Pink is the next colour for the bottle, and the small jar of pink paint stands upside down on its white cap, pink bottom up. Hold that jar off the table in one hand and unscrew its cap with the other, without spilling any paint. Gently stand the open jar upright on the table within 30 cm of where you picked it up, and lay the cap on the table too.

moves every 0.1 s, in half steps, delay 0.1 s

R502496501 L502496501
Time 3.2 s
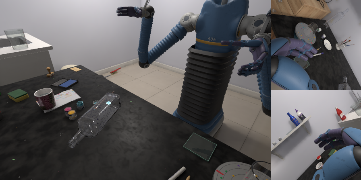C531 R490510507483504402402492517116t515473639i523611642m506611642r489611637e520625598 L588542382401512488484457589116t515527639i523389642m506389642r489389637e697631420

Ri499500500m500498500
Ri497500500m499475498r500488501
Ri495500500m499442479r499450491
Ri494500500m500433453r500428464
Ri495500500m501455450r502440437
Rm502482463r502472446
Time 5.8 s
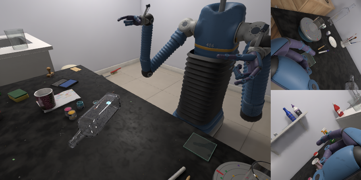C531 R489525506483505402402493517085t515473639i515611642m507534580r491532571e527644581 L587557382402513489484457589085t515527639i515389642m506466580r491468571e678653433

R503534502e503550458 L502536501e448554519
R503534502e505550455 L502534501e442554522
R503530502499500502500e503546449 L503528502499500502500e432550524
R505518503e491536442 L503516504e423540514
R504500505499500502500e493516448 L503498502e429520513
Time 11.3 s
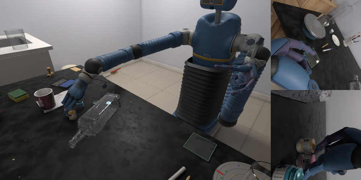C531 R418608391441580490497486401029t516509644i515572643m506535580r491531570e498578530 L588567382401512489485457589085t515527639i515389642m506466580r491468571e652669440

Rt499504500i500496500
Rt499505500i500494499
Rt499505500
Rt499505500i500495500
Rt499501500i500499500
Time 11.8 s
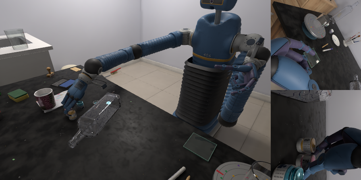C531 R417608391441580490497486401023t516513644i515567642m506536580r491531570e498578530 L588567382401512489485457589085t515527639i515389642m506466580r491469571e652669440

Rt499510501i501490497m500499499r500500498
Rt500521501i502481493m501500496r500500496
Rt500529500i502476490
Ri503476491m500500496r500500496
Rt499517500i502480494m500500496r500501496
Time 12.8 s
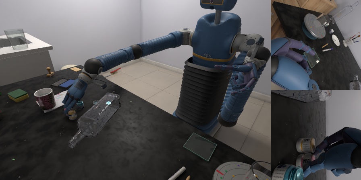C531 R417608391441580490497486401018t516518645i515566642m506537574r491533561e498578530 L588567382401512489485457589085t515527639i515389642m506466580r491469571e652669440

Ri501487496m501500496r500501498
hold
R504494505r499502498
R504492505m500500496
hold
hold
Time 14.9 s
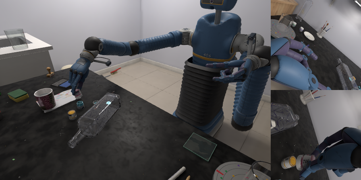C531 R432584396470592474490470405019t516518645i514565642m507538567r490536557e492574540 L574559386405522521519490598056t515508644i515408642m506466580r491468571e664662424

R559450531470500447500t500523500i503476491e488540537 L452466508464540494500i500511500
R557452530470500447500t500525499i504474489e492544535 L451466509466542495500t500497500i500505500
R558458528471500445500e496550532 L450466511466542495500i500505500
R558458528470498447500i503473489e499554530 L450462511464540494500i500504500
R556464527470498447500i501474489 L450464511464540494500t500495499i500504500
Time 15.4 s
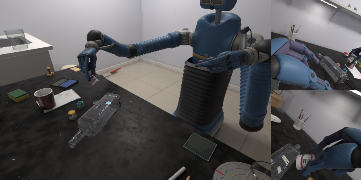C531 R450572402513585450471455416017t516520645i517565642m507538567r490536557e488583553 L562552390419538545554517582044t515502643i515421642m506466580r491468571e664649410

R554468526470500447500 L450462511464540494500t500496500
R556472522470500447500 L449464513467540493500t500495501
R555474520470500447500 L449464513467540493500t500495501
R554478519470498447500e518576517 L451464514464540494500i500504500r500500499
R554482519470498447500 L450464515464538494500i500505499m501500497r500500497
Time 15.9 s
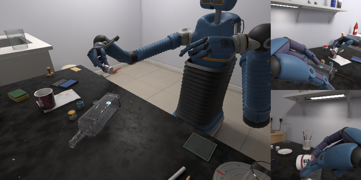C531 R467563406547554431449453428017t516520645i516565642m507538567r490536557e490600561 L549545393442560555581533548036t516495644i515424642m506466580r491468571e656630399

R553484516470500447500 L449464517467538493500i500499500m501500500r500500499
R552486513470500447500 L449464517467538493500r500500501
R553490512470500447500 L450464515464538494500
R554494510470500447500e544584499 L452464516464538494500
R554494505468500447500e547580494 L451464518464540494500
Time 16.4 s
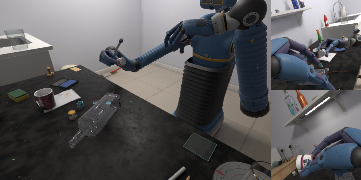C531 R481557409562507422428466439017t516520645i516565642m507538567r490536557e496620566 L536538397467580549593536504035t516494644i515424642m507465580r491468570e641607394

R553496504468500447500 L450468520465540492500
R552502502469500448500e556578481 L447474521465538492500
R554502498471498449500e582598457 L444478521466538495500
R552500497473498450500e617616426 L443486523466536495500
R551502494473500450500e646620408 L443498523467534493500e461420517
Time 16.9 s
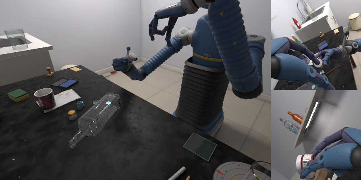C531 R494555410554457427417487446017t516520645i516565642m507538567r490536557e510641563 L523532401488595530588524460035t516494644i515424642m507465580r491468571e625582396

R548500492472500452500e656600402 L441508524469534494500e475416511
R544500491473500455500e663578401 L439516523471534495500e476420514
R536502488475500458500e656556406 L441522524472530496500e473430519
R530502487479500463500e637534419 L446520522477526496500e474440522
R521500491487500474500e592516446 L464512514485516498500e481462517
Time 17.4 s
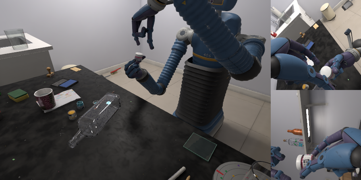C531 R502555409529425441416510446017t516520645i516565642m507538567r490536557e552666538 L507537406499600505572504431035t516494644i515424642m507465580r491468571e617560400

Re540504479 L486502508493506501500
R503496502497502496500t501519500i502478492
Rt501510500i501486495m500499498 L501496503
Rt500507500i500487496
L501496503
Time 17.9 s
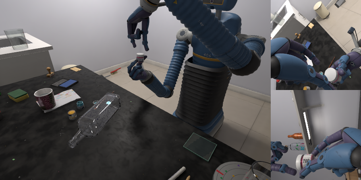C531 R504555408522420444417514446018t517519645i515566642m507538567r490536557e567668529 L503538406500600500569500427035t516494644i515424642m507465580r491468571e615555402

R502494501i501487496m500499499
Ri502488496
L502494505
L502492505
hold
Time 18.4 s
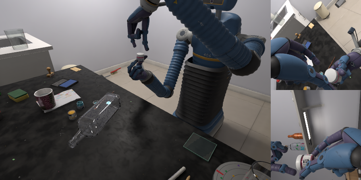C531 R504555408522420445417514446019t517518645i515565642m506537567r490536557e567668529 L504538406500600500569500427035t516494644i515424642m507465580r491468571e615555402

R501496503 L500496504
hold
L501498503
Re486500508 L501506503
R503496504500500496500e496502503 L503518504e508508493
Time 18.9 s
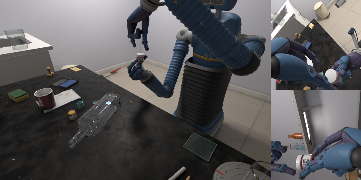C531 R504555408522420445417514446019t517518645i515565642m506537567r490536557e567668529 L503538407500600500569500427035t516494644i515424642m507465580r491468571e615555402

R503496504501500494500e509502496 L501528503e517506486
R503496502501500494500t498508500i501489497 L502530501e511508488
R502496501500500496500 L502526501500500500500e505520496
R502496501500500496500 L503520504e498520499
Re495500502 L500510504
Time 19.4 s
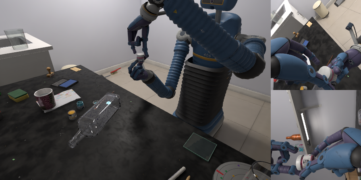C531 R504555408518419444418519446019t516517645i515566642m506537567r490536557e571669527 L504546407500600500569500427035t516494644i515424642m507465580r491468571e618558399

hold
hold
R501496503 Li500501500
Lt499496500i500505500
hold
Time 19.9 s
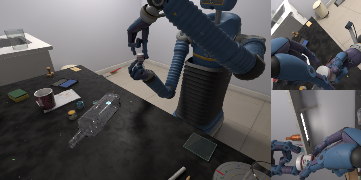C531 R504555408518419444418519446019t516517645i515566642m506537567r490536557e571669527 L504547407500600500569500427035t516494644i515424642m507465580r491468571e619559399

L501496503t499496500i500505500
Lt499495500i500505500
Lt499495500i500505500
Lt499495500i500505500
Lt498495500i500505500
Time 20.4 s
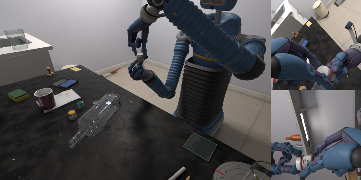C531 R504555408518419444418519446019t516517645i515566642m506537567r490536557e571669527 L504547407500600500569500427025t517489644i515433642m507464580r491468571e619559399

Lt498495500i500505500m500502501
Lt498495500i500505500
Lt499499500i500499500
Lt499492501i501508497m500502499r500500499
Lt500482501i502517494m500501496r500500496
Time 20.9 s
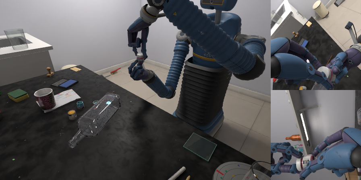C531 R504555408518419444418519446019t515517645i515566642m506537567r490536557e571669527 L504547407500600500569500427022t516487644i515436643m507464580r491468571e619559399

Lt500473500i503524490m500500496
Li502521491m500500496r500500496
Rt500508501 Lt500474500i502521492m500500496r500499496
Rt500511501i501487496 Li501521492m500500496
Rt500513501i501484495 Lm500500496r500499497
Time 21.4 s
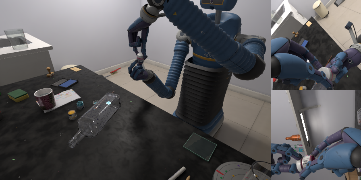C531 R504555408518419444418520446019t516518645i515566642m506537567r490536557e571669527 L504547407500600500569500427017t516484645i516440641m506463576r491468564e619559399

Rt500515500i502482494 Lt501475500m501500496r500499497
Rt500517500i502479493
Rt500520500i503477492 Lm500500496r500499497
Rt500517500i502480493
Rt500506500i501492498 Lm500500496r500499498
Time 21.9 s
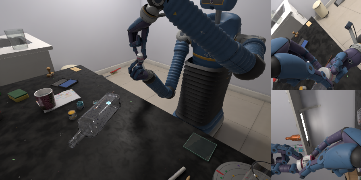C531 R504555408518419444418520446017t516520646i515566642m506537567r490536557e571669527 L504547407500600500569500427017t516484645i515440641m506463572r491466560e619559399

Rt500499500i499500500m500500499 Lm501499496r499498498
Rt500498500i500501500m500500499
Rm500500499
Rt500499500i501500500m501500500 Li503520492m500501498
Rt499497500i500502500m500500501
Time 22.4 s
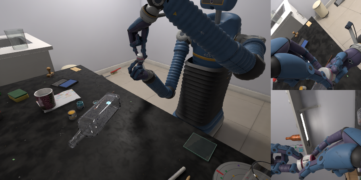C531 R504555408518419444418519446020t517517646i515568643m506537566r490536557e571669527 L504547407500600500569500427018t516484645i515440641m507462568r490464557e619559399

Rt499492499i501507499m500500502r500498503
Rt498486498i500511499m500498508r501497507
Rm500498505r501496508 Lt499482498i501511497m500501498
Rt499494499i500504500m500496506r501498508 Li501512497
Rm500499506r500499506 Lt497505499i498490506m500504513r501505513
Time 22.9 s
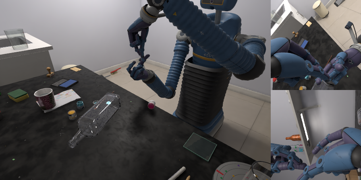C531 R504555408518419444418519446039t515504644i515579642m506535573r491532565e571669527 L504547407500600500569500427000t517467646i517455637m506461567r490464557e619559399

Rm500500507 Lt498503498i499493504
Rm500501504 Li499497503m500503512
Rm500500503r500500501 Lt498498499
Lt498495499i499504500
Lt498495499i499504500
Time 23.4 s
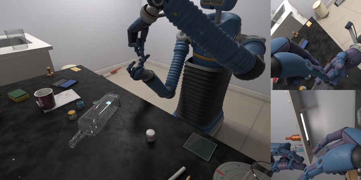C531 R504555408518419444418519446039t515503644i515579642m506535580r491531570e571669527 L504547407500600500569500427000t516470644i515451642m506465578r491469570e619559399

R501498503503498504500 L507492492t499503500i500494500
R499502502508496511500e418496552 L520484472t498509500i500490500
R496508503513492521500e371486583 L526492450t498512500i500487500
R496516503518488529500e347472600 L519518433t499513500i500488501
R496518503521488532500e337452606 L511544424t499513499i500489500m500500502
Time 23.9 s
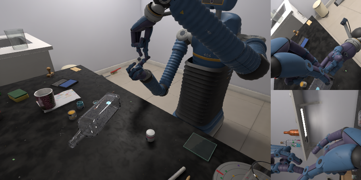C531 R504557407529426439418514444039t515503644i515579642m506535580r491531570e557668536 L507546399500600500569500427006t516475644i515440642m506466579r491469570e621558397

R496520500524488534500e332430607 L506556421t499514499i500489500
R497516501523486536500e330402606 L505556422t499514498i500489500
R499514502523486536500e331376605 L506556423m500499501
R497514501524486534500e342356597 L505554425
R496516503524488532500e386378569 L505554430
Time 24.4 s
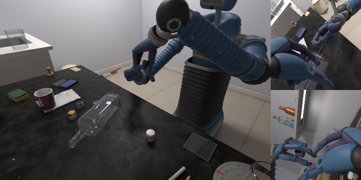C531 R505564406555452432423502436039t515503644i515579642m506535580r491531570e517649561 L509562377500600501569500427028t517489644i515425642m506466581r491469570e625562395

R497514501522490531500e445430529 L505552434
R503512499523488533500 L506558437m500500499
R506512497523486536500 L507568439t498505500
R504512497523486533500 L509578448
R502510497522488531500 L510578458
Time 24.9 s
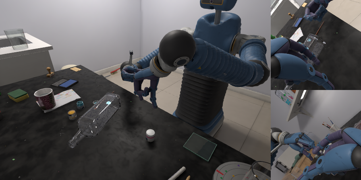C531 R505571406572485432431494428039t515503644i515579642m506535580r491531570e501630570 L509580359500600501569500427032t516492644i515424642m506466581r491469570e624565395

R502508497518490526500 L509568468
R502506497513492521500 L507552476
R503502499508496514500 L504528489
L504508497
hold
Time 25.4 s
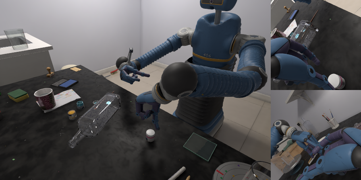C531 R506575405578507437438491422039t515503644i515579642m506535580r491531570e497623568 L511594352500600501569500427034t516494644i515424642m506466581r491469570e624571395

hold
hold
hold
L503494502
R503494499
hold
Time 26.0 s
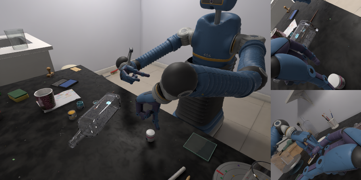C531 R506575405577507437438491422039t515503644i515579642m506535580r491531570e497622568 L511594352500600500569500427034t516494644i515424642m506466581r491469570e624572395

hold
hold
L505514498t499498500i500502500
L506530494t499499500i500503500
L508544491t499497500i500505499m501500497r500499497
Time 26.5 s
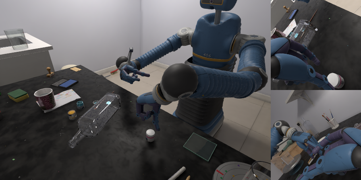C531 R506574405577507437438491422039t515503644i515579642m506535580r491531570e497622568 L511596352500600500569500427032t515493644i515425642m506466581r491469570e624572395

L508546491t500499500i500501500m501500500r500499500e495514504
L506538494t499499500i500502500m501500500
L504520497i500498500r500500502
L503508502
Li500498500
